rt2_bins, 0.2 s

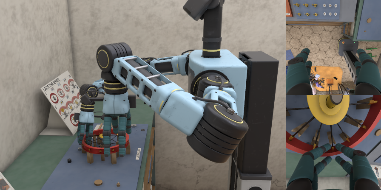R 572 -134 95, 10 27 -96, -42 89 20, 10, tips 19 -13 131, 19 13 131, -19 13 130, -19 -12 131. L 331 340 334, 0 0 -100, 0 -100 0, 112, tips 19 66 131, 19 -66 131, -19 -66 131, -19 66 131. Base. Camera 202 1058 683, 8 -95 -30, -100 -8 -2

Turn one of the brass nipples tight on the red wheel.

0 130 126 124 172 158 115 233 128 128 128 128 128 128 128 128 128 128 128 128 128 128 128 128 128 128 0 128 128 128 128 128 128 128 128 128 128 128 128 128 128 128
